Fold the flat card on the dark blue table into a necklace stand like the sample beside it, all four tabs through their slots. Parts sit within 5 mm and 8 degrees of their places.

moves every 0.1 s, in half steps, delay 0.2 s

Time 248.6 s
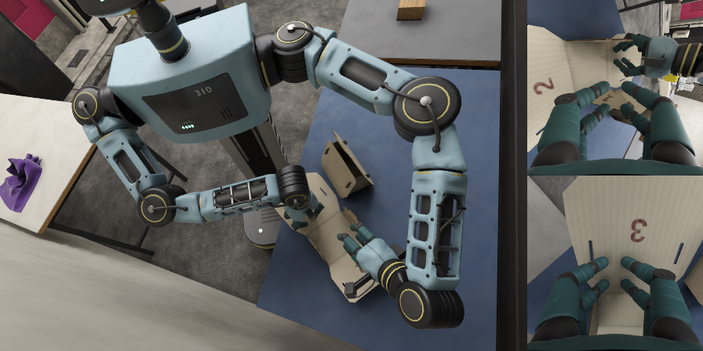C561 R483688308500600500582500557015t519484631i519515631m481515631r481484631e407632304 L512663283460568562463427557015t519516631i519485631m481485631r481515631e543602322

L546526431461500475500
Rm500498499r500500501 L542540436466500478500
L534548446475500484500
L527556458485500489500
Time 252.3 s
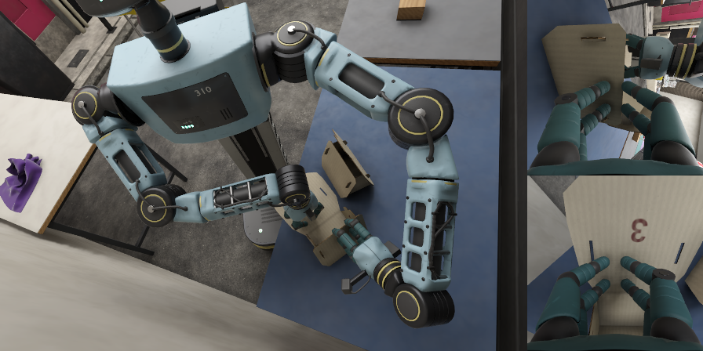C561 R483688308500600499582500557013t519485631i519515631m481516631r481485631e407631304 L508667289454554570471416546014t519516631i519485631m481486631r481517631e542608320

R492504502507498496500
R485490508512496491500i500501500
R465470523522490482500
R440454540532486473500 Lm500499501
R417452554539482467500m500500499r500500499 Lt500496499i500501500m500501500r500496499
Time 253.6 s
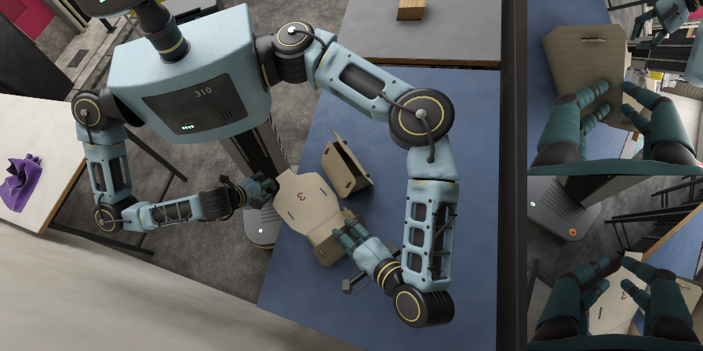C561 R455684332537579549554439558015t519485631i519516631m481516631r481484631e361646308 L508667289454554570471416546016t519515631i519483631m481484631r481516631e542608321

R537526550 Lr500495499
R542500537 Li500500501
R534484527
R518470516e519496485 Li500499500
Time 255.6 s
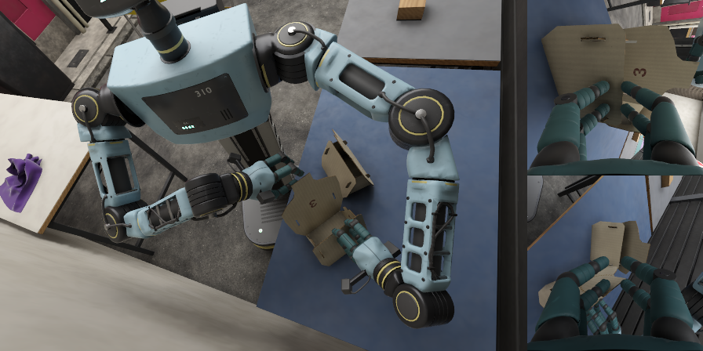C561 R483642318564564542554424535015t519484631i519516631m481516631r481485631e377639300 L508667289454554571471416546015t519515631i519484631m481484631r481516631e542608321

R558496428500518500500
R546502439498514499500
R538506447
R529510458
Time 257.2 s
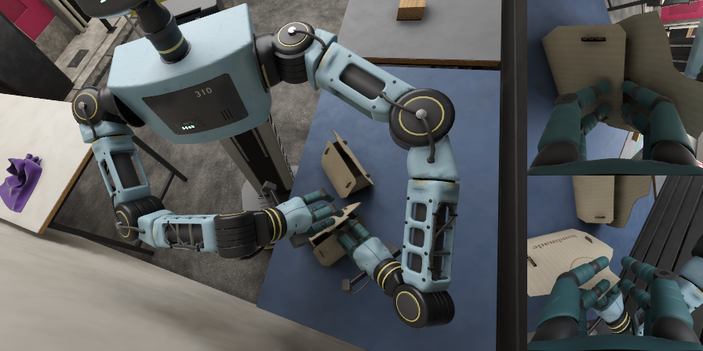C561 R500641295570564532558423527015t519484631i519516631m481516631r481485631e393631298 L508667289454554571471416546015t519516631i519485632m481484631r481516632e542608321

Lr500493497
R493496506t500488500i500512500m500512500r500488500 L498502500t500508499i500487499m500489500r500505498
R485494512t500477500i500522500m500522500r500477500 L503498495t500523499i500472499m500478500r500520499
R465490517 L507492488t500526498i500476499r500523499
R439482520i500513500m500513500r500487500 L512482483t500516500i500487500
R415478515 L517476479495500497500t500504500i500497500r500508500
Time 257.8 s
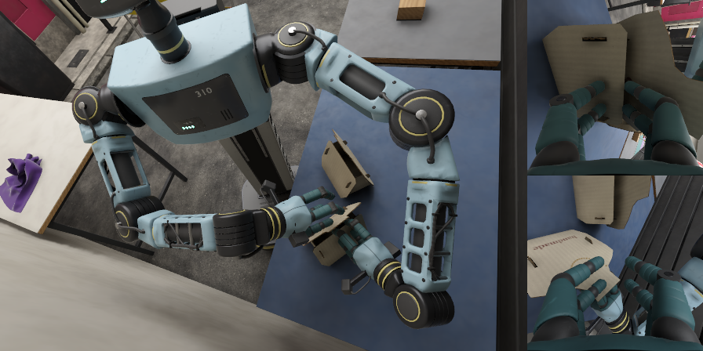C561 R500641295570564532558423527035t519473632i519525631m481525631r481475631e392631298 L509667288454554571471416546034t519524631i519474631m481475631r481522631e542608320

R400476503t500499500 L526472479490500494500i500501500
R400478488 L545468482483500488500e507466502
R408482480 L570464491475500482500t500499500e527456526
R427486479 L586462499470500479500
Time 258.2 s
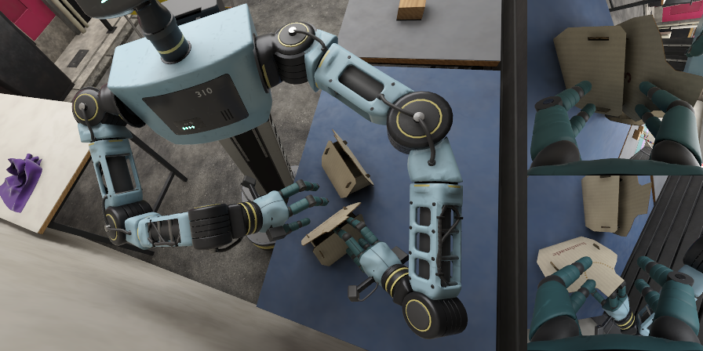C561 R488638298570564532558423527059t519462631i519537631m481537631r481463631e382633297 L512664285455556569470417547062t519539631i519461631m481463631r481538631e540607319

R446490483 L588466507470500479500
R467494490 L575470510475500484500
L554480509483500488500
L531488507490502492500
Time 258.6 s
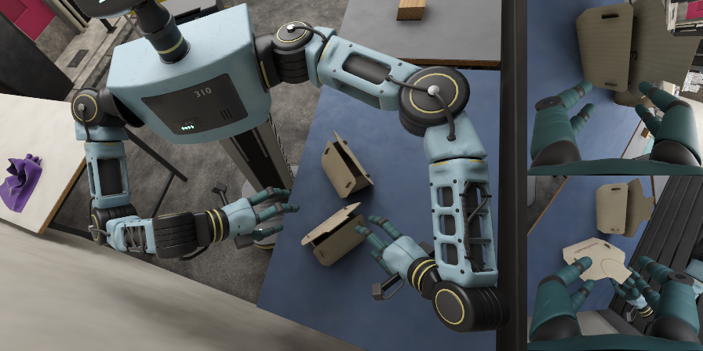C561 R475635294570564532558423527059t519462631i519538631m481538631r481462631e371634297 L525658283461571559461429559061t519539631i519462631m481462631r481538631e546600325

L513494503495502495500
hold
R496498501 L499498502
hold
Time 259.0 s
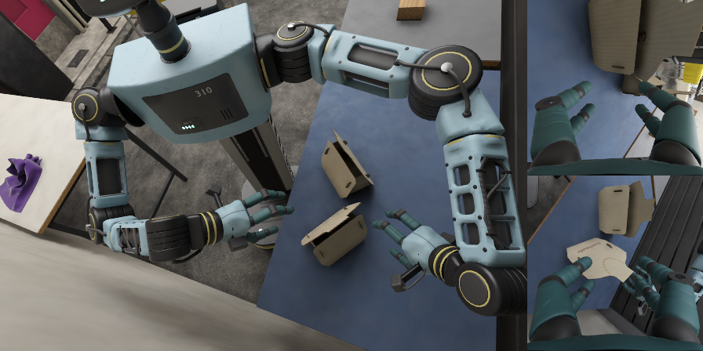C561 R473635294570564532558423527059t519462631i519538631m481538631r481462631e370634298 L532656284465577553458437565061t519539631i519462631m481462631r481538631e550597330

hold
hold
hold
L497498503
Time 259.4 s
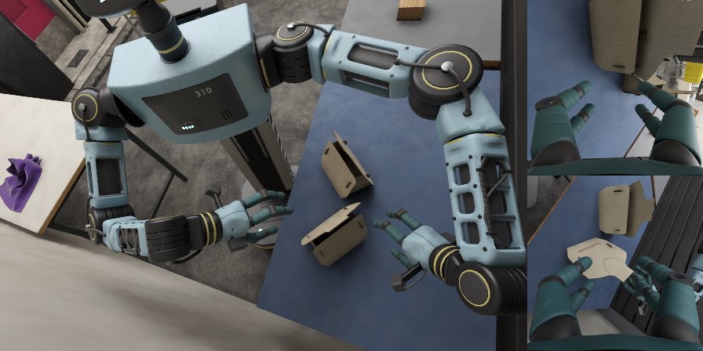C561 R473635293570564532558423527059t519462631i519538631m481538631r481462631e370634297 L532656284466578553458437565061t519539631i519462631m481462631r481538631e550597330

hold
hold
hold
L497498503
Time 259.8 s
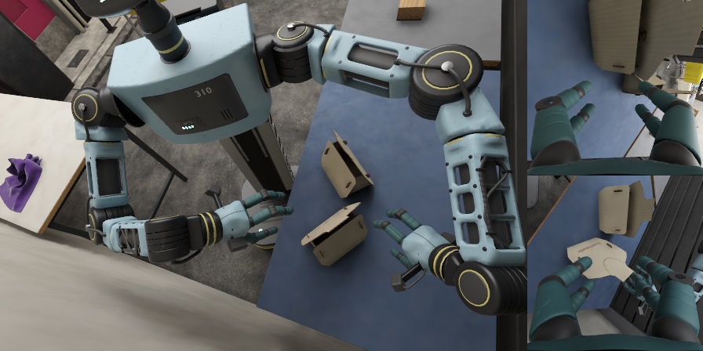C561 R473635293570564532558423527059t519462631i519538631m481538631r481462631e370634297 L532656284466578553458437565061t519539631i519462631m481462631r481538631e550597330

done
